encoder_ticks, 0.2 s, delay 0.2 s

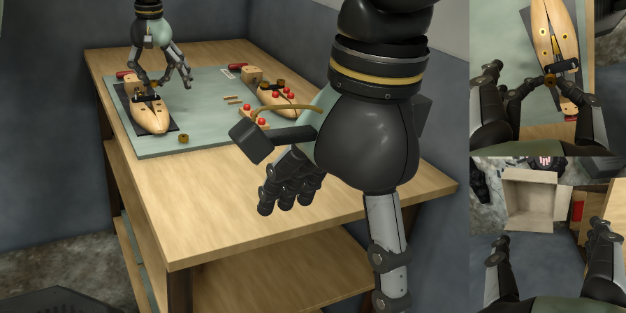R joints 6 120 -20 106 -67 25 14, 375 -571 220, 0 0 -100, 0 100 0, 126, tips 0 -75 145, 23 74 147, 0 74 147, -23 74 147. L joints 102 34 -111 129 -73 -5 161, 409 144 94, 5 0 -100, -92 38 -5, 16, tips 0 22 145, 23 -77 145, 0 -11 146, -23 -79 144. Torso joints 747. Base. Camera 181 -767 467, 38 76 -53, 91 -41 6
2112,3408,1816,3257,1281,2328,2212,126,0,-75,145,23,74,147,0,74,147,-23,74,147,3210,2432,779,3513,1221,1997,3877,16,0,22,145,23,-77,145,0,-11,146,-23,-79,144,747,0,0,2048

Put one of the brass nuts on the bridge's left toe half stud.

2113,3408,1815,3258,1280,2328,2213,126,0,-75,145,23,74,147,0,74,147,-23,74,147,3185,2420,770,3496,1231,1970,3870,1,0,8,140,23,-77,145,0,8,137,-23,-79,144,747,0,0,2048
